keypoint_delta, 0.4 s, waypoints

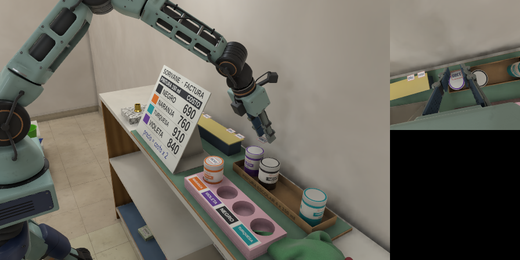R 215 443 843, 44 86 26, 52 0 -85, 33. Base. Camera 597, 1 46 89, 100 -1 0

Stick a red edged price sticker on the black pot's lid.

R500523430522487503515487510
